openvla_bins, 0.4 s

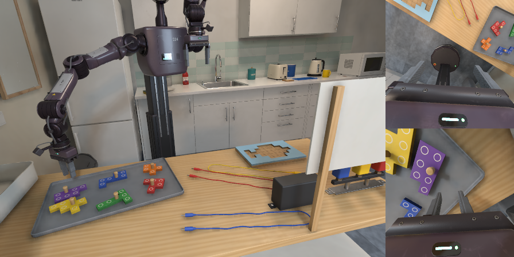R -533 194 921, 5 94 35, -91 -10 39, 36. L 22 -314 1019, 5 94 35, -81 25 -54, 110. Base. Camera 538, -5 -94 -35

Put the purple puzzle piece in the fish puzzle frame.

130 138 108 128 128 128 84 128 128 128 128 128 128 255 128 128 128
